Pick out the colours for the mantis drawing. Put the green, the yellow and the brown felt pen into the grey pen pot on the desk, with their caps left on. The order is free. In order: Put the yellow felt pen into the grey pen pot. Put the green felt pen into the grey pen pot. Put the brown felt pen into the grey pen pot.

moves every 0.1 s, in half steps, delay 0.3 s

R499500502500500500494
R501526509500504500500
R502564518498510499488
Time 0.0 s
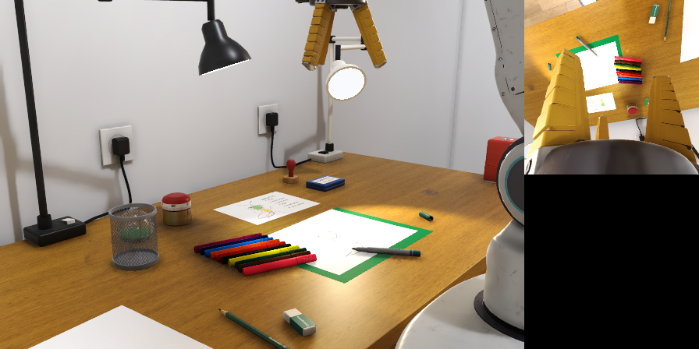C514 R528512470500600500432500427101e564457414

R504588525498514499500
R502592529498514499482
R502592529498514499500
R503592527498514499485
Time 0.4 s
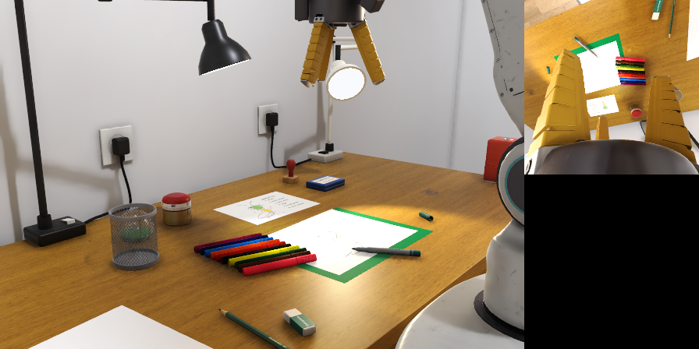C514 R529521472500600499429500430100e563458415

R503592527500514500500
R503592527500514500491
R504592525498514499500
R503590527498514499500
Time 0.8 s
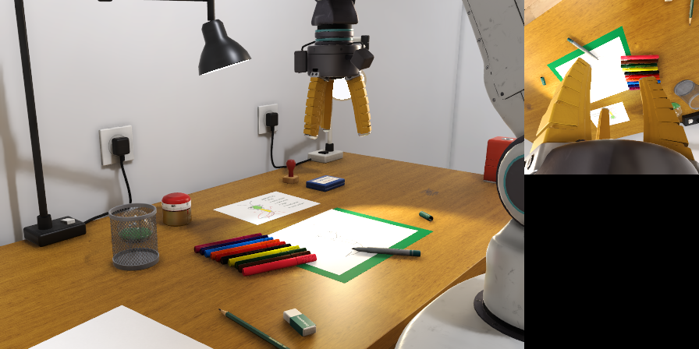C514 R529542478501600498421500438077e560461423

R501566520500510500500
R501528509
hold
hold
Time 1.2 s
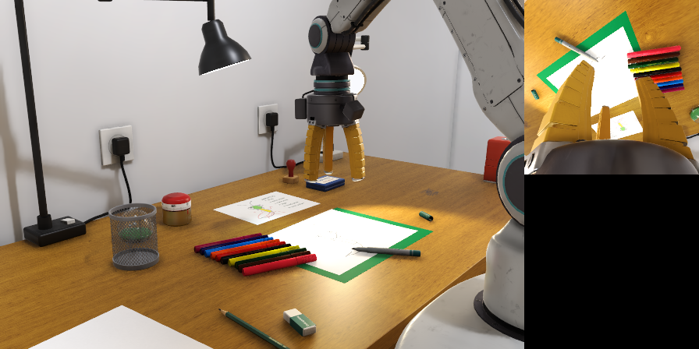C514 R530562484502600496415500447070e556468434

hold
hold
R500542513500506500500
R499586525498510499500
R501604532498512499500
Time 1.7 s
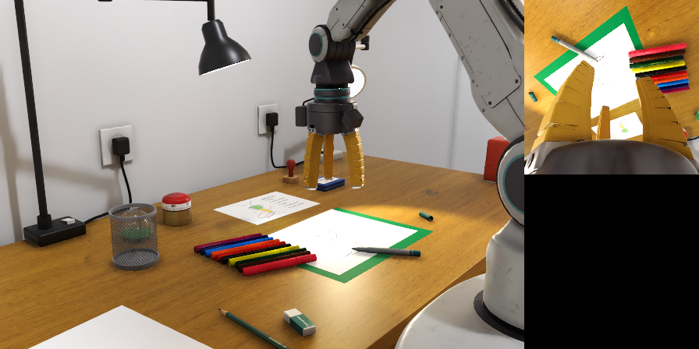C514 R530564484502600497415500448070e555470435

R500594530500512500500
R500556517500506500500
R500518506
hold
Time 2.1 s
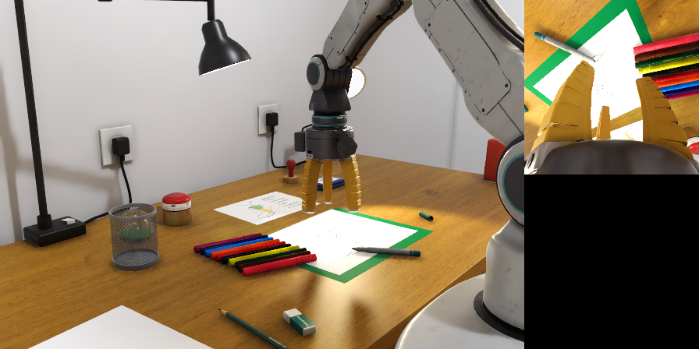C514 R530579489502600495412500453070e552478444

hold
R497518497
R494536493
R495534496
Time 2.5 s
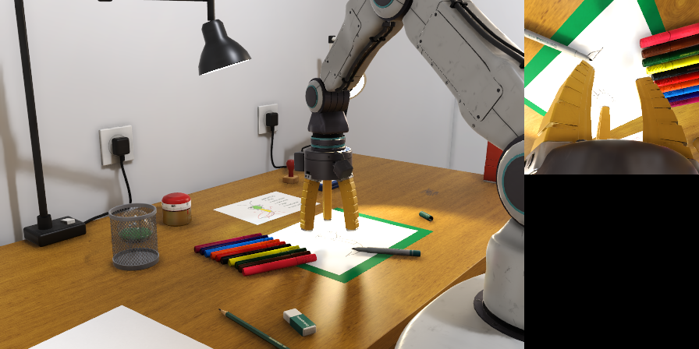C514 R530586491502600495410500456070e551483448

R496520499
R493508495
R486502493
R471500485
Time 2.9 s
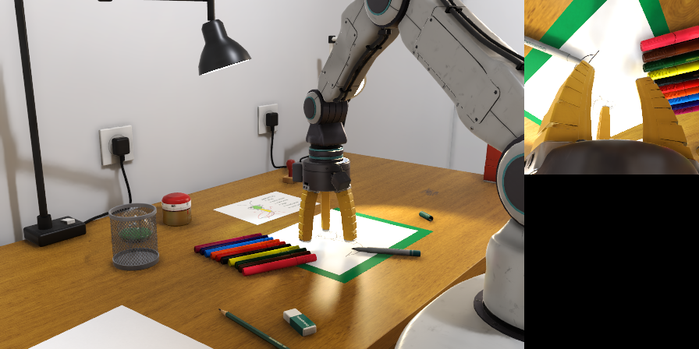C514 R529592490502600495410500456070e549486450

R461498479
R457498478500500500500
R460496481
R476486489
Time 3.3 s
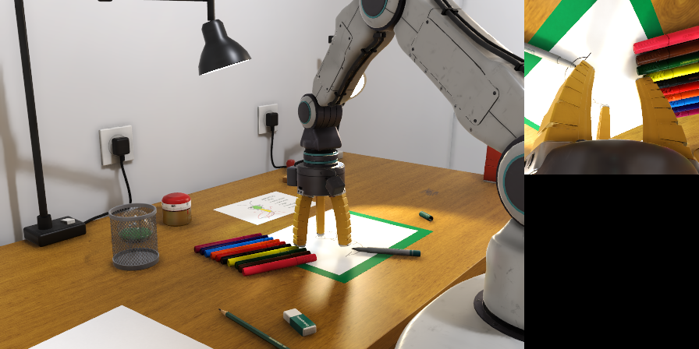C514 R525593489502600495410500456070e547486449

R486474493500500500488
R464476482
R435486468502500501476
R421494460504498501500
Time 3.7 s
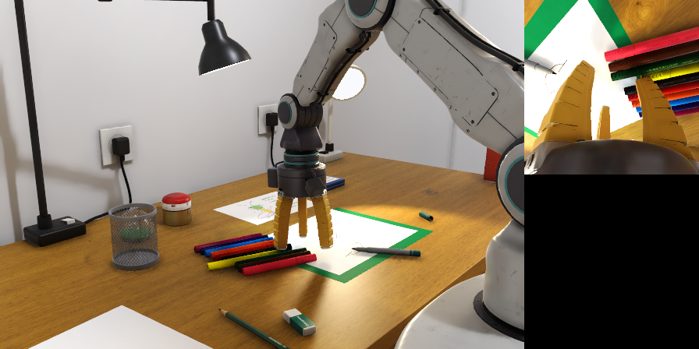C514 R517592485503600496410501456070e542486446

R419496460504498501471
R419500460504500501500
R417500459503500503486
R413500458503500503500
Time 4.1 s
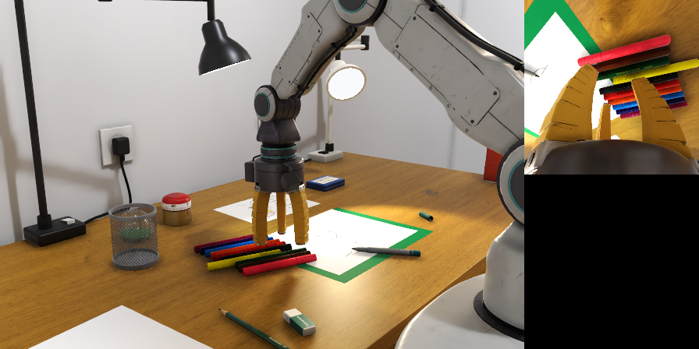C514 R504588478502600497411501455057e536485441

R417500459503502503500
R448500474
hold
hold
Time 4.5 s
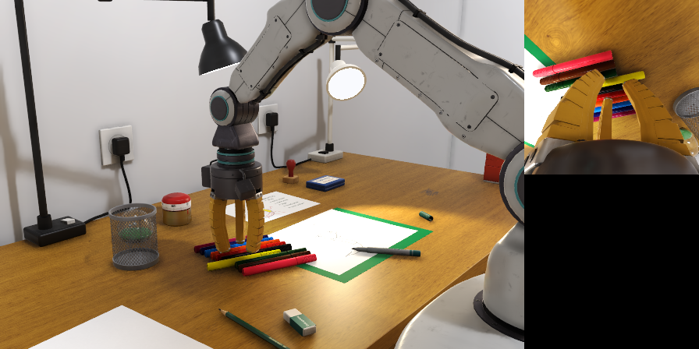C514 R485588469501600499411500455035e526488434

hold
hold
hold
hold
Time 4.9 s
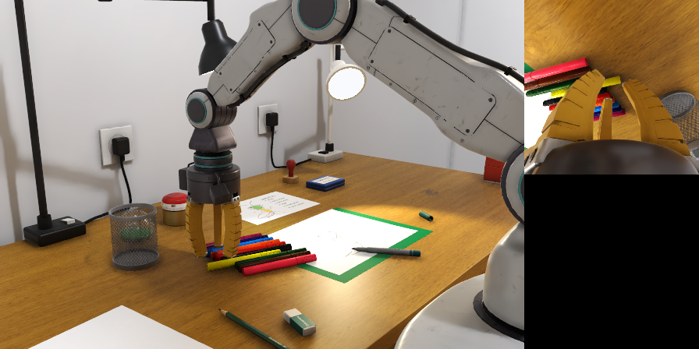C514 R478588466500600500410500456035e523490432

hold
R502498501
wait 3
R489516496500502500494
R479532492
R486538493
R496532499
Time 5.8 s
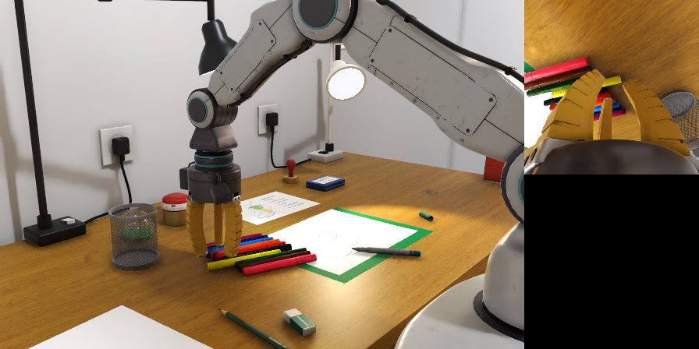C514 R479588466500600500410500456035e523490432

R500522500
R503522499499500497478
hold
hold
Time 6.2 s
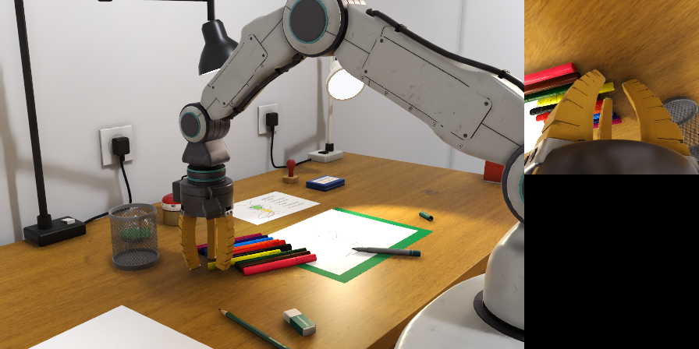C514 R475594465499600501410500457032e520495433

hold
hold
hold
hold
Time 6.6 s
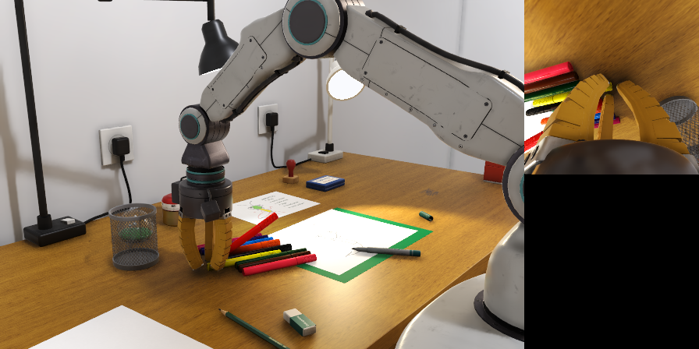C514 R474594465499600501410499457013e519495433

hold
R504510499498500499505
hold
R501492498
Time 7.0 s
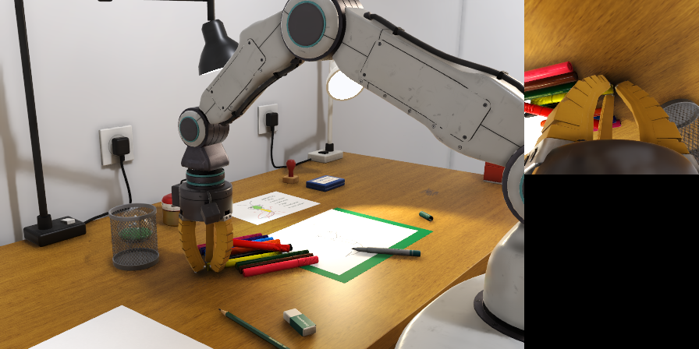C514 R475595465500600500410500457013e519496433

R494466493
R482444498504506508500
R474436507511516517500
R472436513513520522500
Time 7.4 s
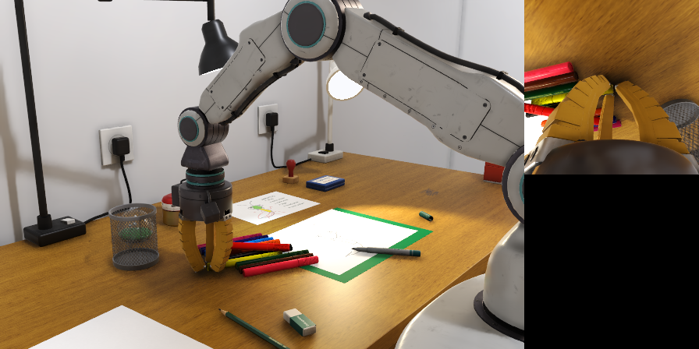C514 R475595464500600500410500457012e519496433

R472438513513520524500
R470438512512522526500
R470438512511522528500
R470440512509520527500
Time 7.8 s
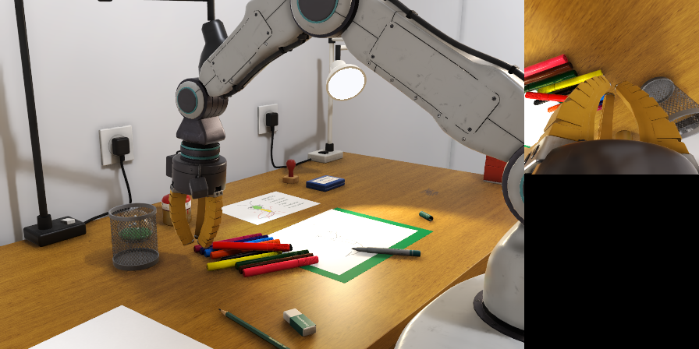C514 R469581465490599507406493466011e523487428

R472442513509520527500
R472446513507518526500
R471452511507518528500
R470456512506518530500
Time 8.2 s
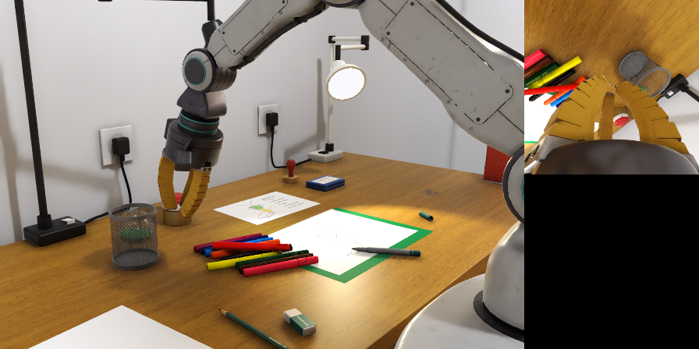C514 R463568468473594519405476480011e528479424

R470458512506518530500
R472460511504518529500
R472462513504516531500
R470466512502516530500
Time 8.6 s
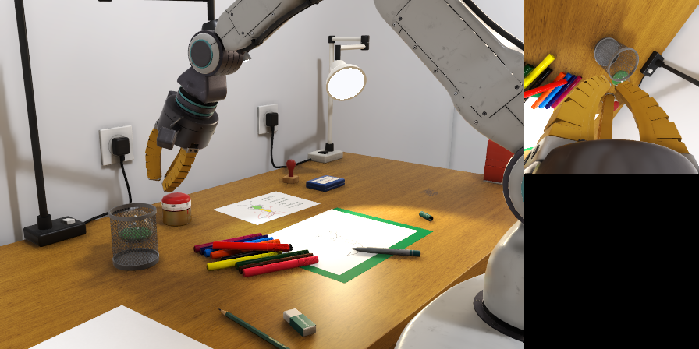C514 R456557471457585529410457492011e532474421

R472468513501516532500
R472468513501514532500
R472468511501512532500
R472470511499512532500
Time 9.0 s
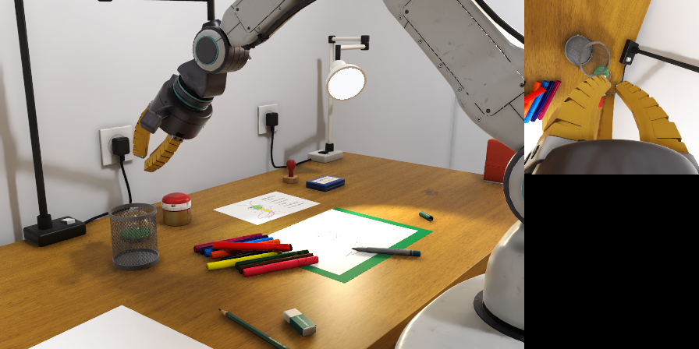C514 R449549473443573537422438502011e533472419

R472474511498512533500
R470476512498510533500
R470476512498510533500
R472476513498508535500
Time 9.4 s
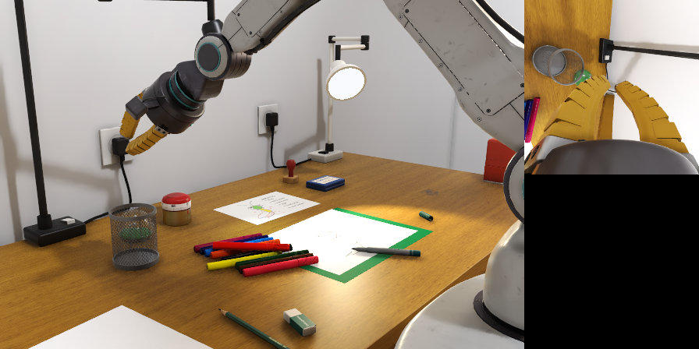C514 R443541476431557544440421509011e533472419

R474476512496508535500
R483484506497504525500
hold
hold
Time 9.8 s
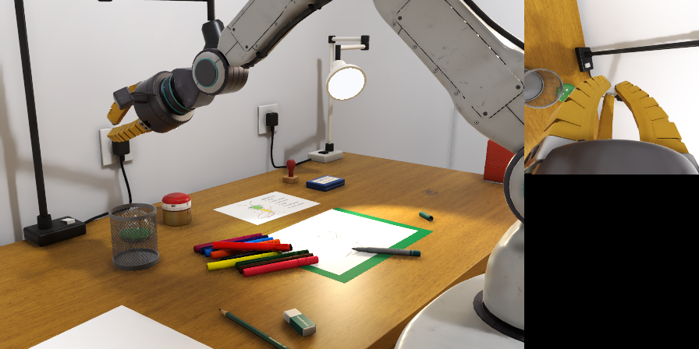C514 R436536479422539549463408514011e530475420

R501500503
R501500503
R508506501497502497510
R530524500485504488505
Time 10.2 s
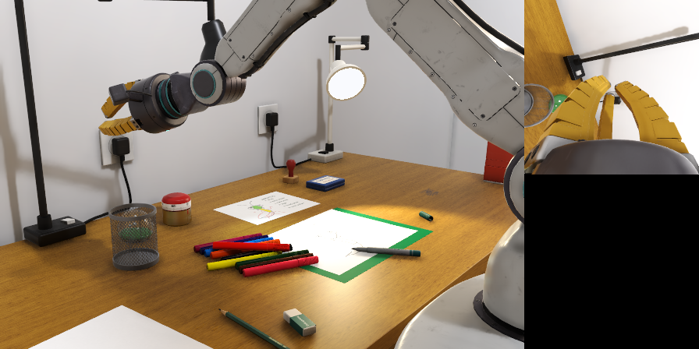C514 R433534479419531550474405516011e529476420

R547540500475508482511
R552544498472510479500
R552546498472510477516
R554546498472512477500
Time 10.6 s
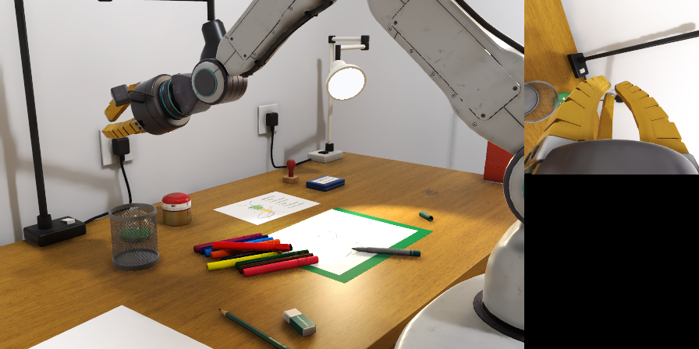C514 R436537479421537550470407521011e530475420

R554546498472512479513
R554546498474514478500
R554546498474514478505
R552544498474514478500
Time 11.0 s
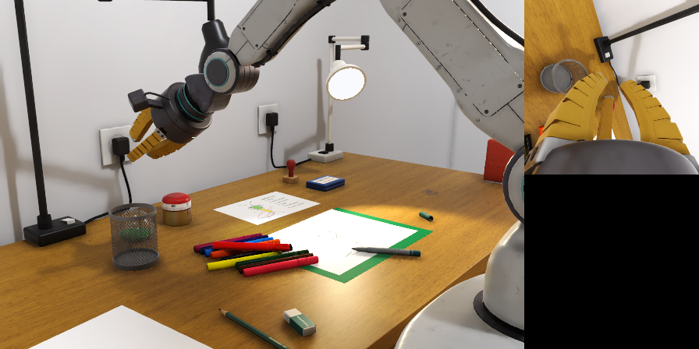C514 R447547478433559545459420543029e533473420

R552544498474516478505
R551544500474516478500
R551544500474516478504
R552544498474516478500
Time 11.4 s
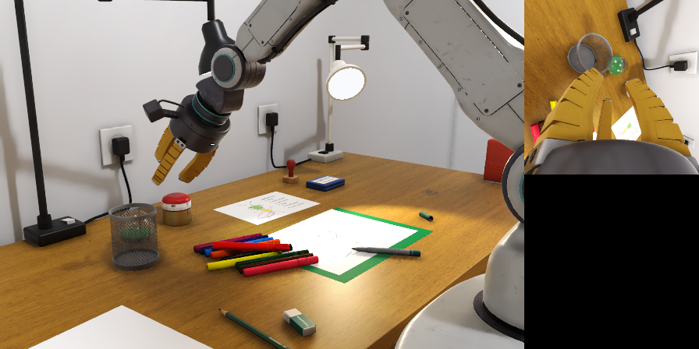C514 R459557477449577538452438562042e534473422

R552544498476516478505
R552544498476518478500
R552544498476518478505
R551542500477518477500
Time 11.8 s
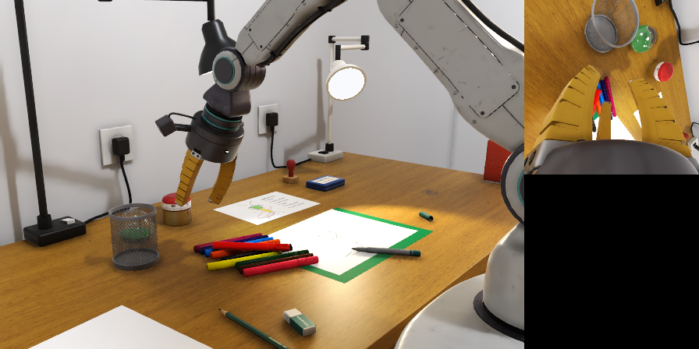C514 R470567476467591526453460578053e533475426

R552542498477518477505
R550542497479518477500
R544536497482516480500
R524520498489510490500
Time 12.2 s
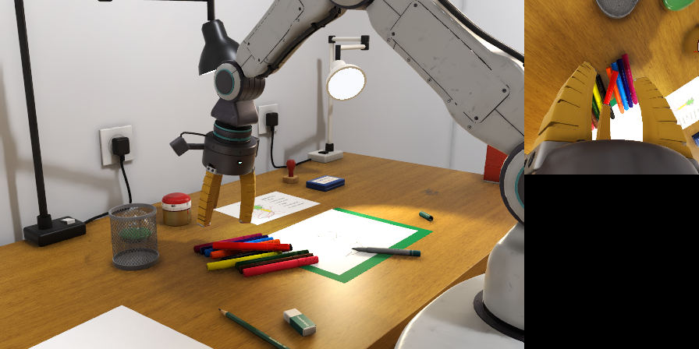C514 R481577476486598512460483590065e531481431

hold
hold
R503518499
R503536497
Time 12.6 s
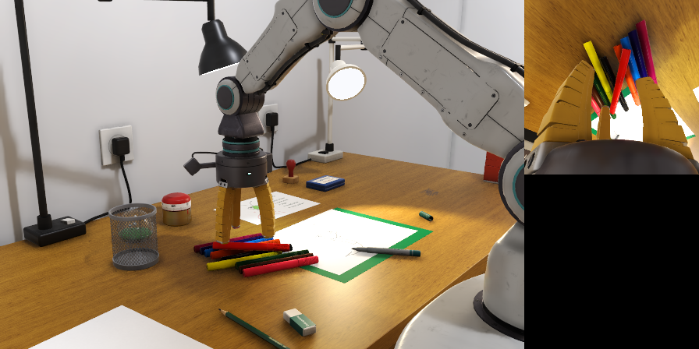C514 R490584475500600500469500595071e530487437

R503534497500496500500
R501520498500490500500
R503510497500478500500
R505502498500470500500
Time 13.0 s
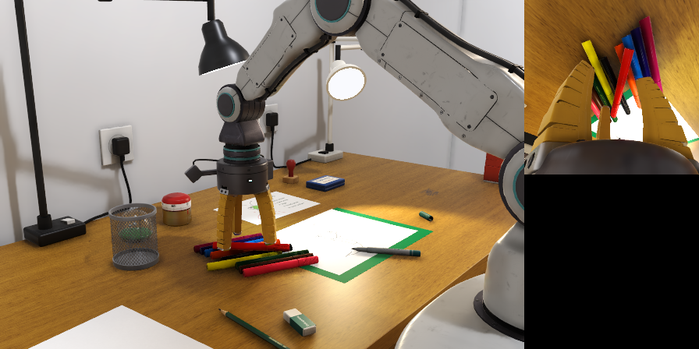C514 R490588475500600500469500595071e529489437

R509498499500466500500
R510498502500464500500
R511500504500464500500
R511500504500464500500
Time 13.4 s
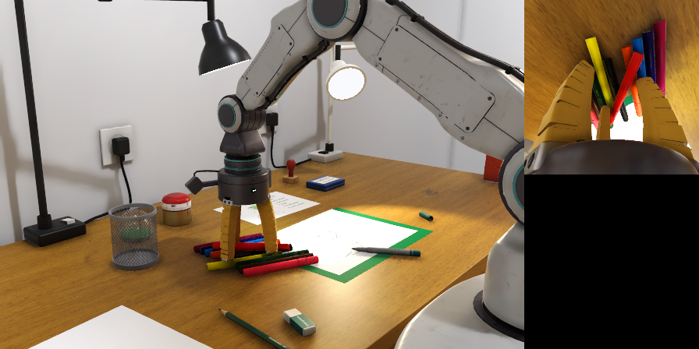C514 R490591474500600500455500589071e528490438

R511500506500464500500
R512500507500466500500
R512500507500468500500
R511498506500468500500
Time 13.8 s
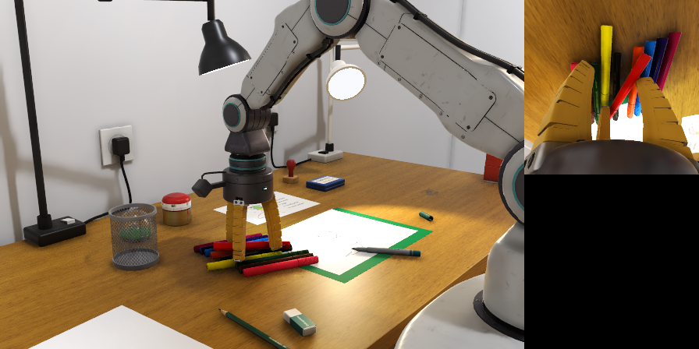C514 R493591474500600500432500573071e529489438

R508500507500472500500
R508500507500478500500
R507500505500486500500
R506498502500490500500
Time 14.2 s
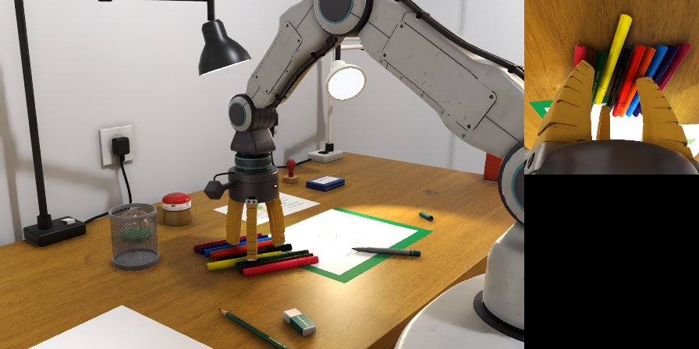C514 R495591476500600500415500553071e531488439

R502490501
R500480500
R500472500
R502470501
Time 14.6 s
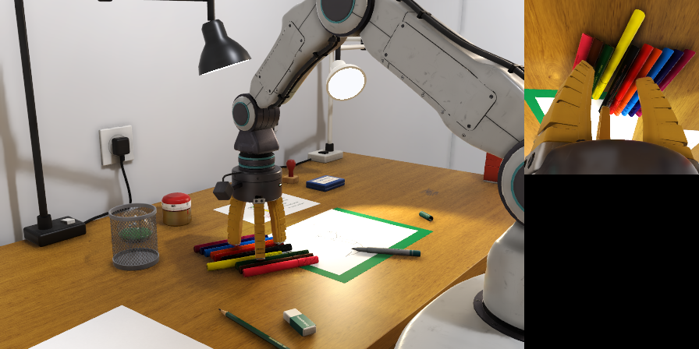C514 R496591477500600500409500542071e532488440

R502480501
hold
hold
hold
